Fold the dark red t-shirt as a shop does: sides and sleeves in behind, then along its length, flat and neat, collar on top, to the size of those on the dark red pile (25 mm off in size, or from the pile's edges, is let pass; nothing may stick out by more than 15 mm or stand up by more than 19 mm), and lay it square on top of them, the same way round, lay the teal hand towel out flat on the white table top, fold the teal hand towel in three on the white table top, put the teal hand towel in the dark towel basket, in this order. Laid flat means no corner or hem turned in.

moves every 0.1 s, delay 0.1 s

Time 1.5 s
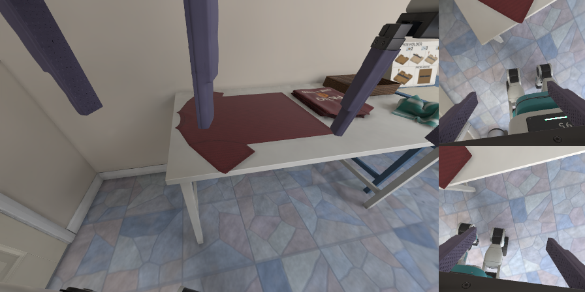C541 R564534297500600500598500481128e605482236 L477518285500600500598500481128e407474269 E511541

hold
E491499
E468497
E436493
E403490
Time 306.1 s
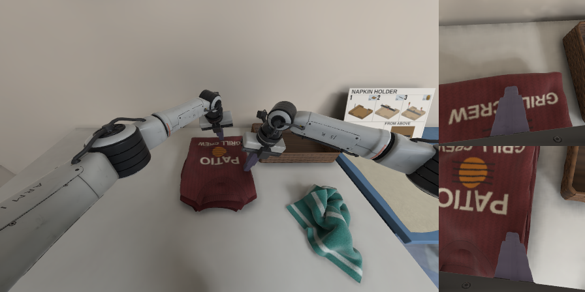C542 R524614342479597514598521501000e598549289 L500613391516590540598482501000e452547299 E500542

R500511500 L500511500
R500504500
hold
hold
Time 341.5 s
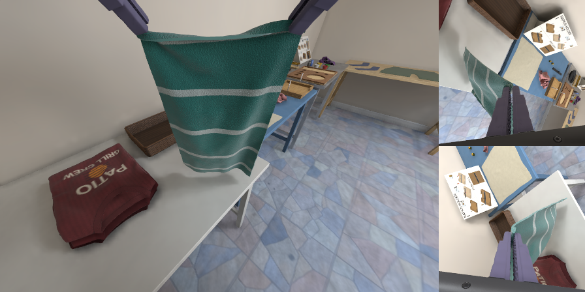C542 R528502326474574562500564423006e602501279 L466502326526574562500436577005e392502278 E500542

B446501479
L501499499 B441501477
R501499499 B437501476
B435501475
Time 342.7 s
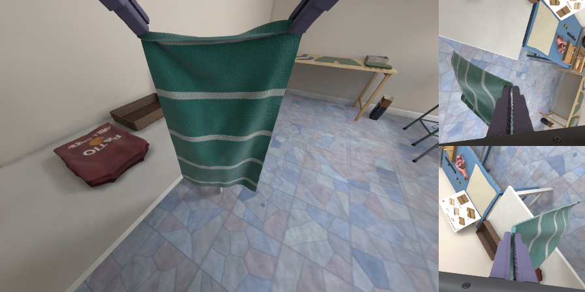C542 R528502326474574562500564424006e602501279 L466502326525574562499436577005e393502278 E500542

B485500494
R499500502 B494500499
B498500506
B498500514
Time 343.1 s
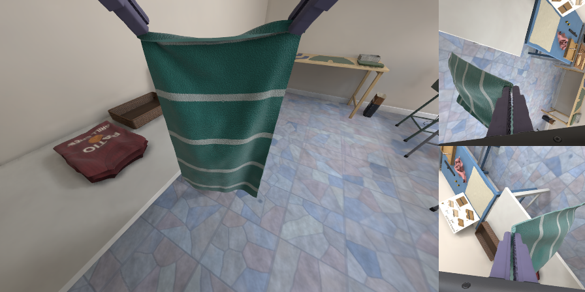C542 R528502327474574562500564423006e602501276 L466502326525574562499436577005e393502277 E500542

B496500523
L499499498 B493500532
B490500541
R499500500 B489500548
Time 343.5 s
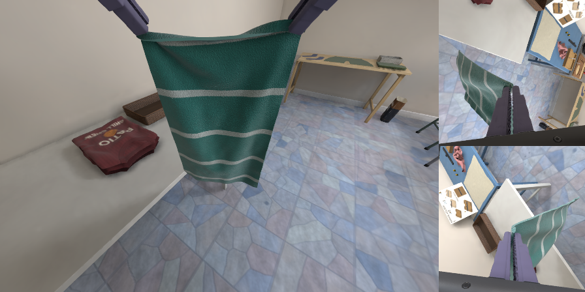C542 R528502327474574562500564423006e603501275 L466502326525574562500436577005e394502278 E500542

L499499499 B488499555
R499500500 B487499562
B485499568
B485499572
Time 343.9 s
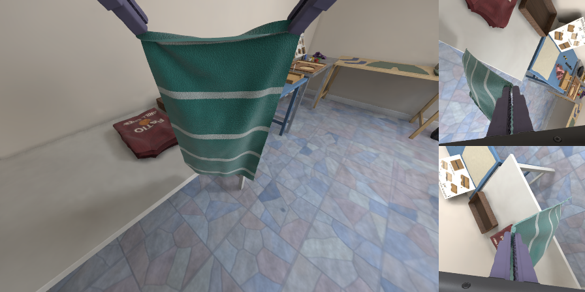C542 R528502327474574562500564423006e604501275 L466502326526574562500436577005e394502280 E500542

L499500499 B484499575
B484499577
B483499579
B483499579
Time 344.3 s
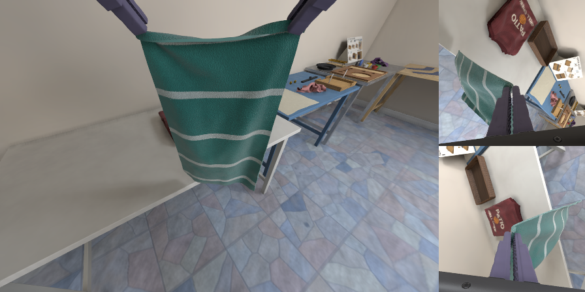C542 R528502327474574562500564423006e604501274 L466502326526574562500436577005e395502280 E500542

B483499579
B484499577
B484499574
B485499569
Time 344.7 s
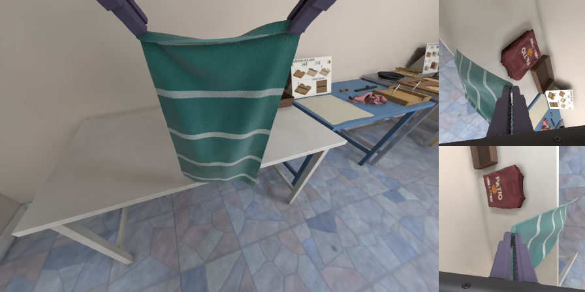C542 R528502327474574562500564423006e604501275 L466502326526574562500436577005e394502280 E500542

B486499564
B488499559
B489499552
B491499545
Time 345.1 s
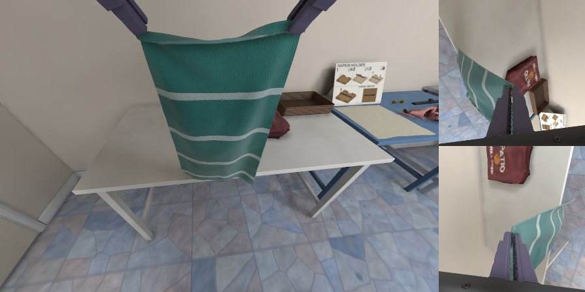C542 R528502327474574562500564423006e603501275 L466502326526574562500436577005e394502279 E500542

B492500537
R501500500 L501500501 B494500528
L501500501 B496500519
B498500510
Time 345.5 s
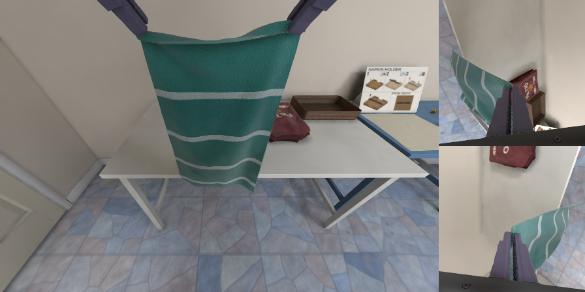C542 R528502327474574562500564423006e603501276 L466502326526574562499436577005e393502277 E500542

R502500500
L501500500
hold
hold
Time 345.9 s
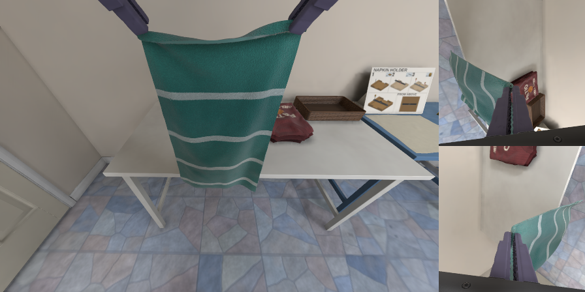C542 R528502327474574562500564423006e602501277 L466502326526574562500436577005e393502276 E500542

hold
hold
hold
hold
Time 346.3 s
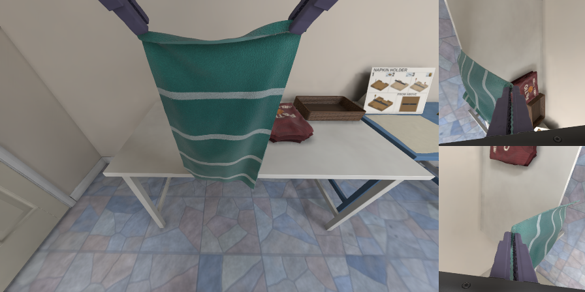C542 R528502327474574562500564423006e602501277 L466502326526574562500436577005e393502276 E500542

hold
hold
hold
hold
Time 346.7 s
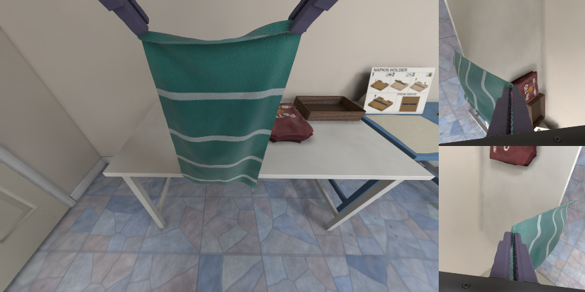C542 R528502327474574562500564423006e602501277 L466502326526574562500436577005e393502276 E500542

hold
hold
hold
hold
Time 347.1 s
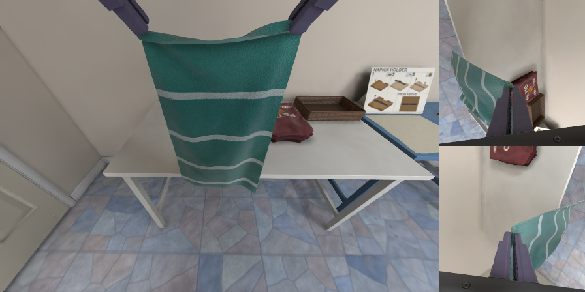C542 R528502327474574562500564423006e602501277 L466502326526574562500436577005e393502276 E500542

hold
R501520500498500500500 L500519501498500500500e492503495
R502539501495501499500 L501539501495500501500e487510495
R502546502494501499500 L501546502494500501500
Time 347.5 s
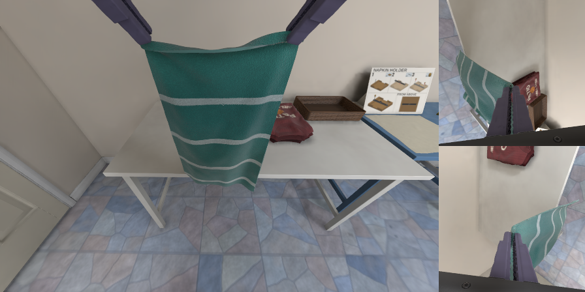C542 R528508327474575560500563422006e603502277 L466508327525575561500437578005e391502276 E500542

R502545502494501499500 L501545503494499501500
R502544502494501499500 L501545503494499501500
R502544503494500499500 L501544503494500501500
R502544504494500499500 L500544504494500501500
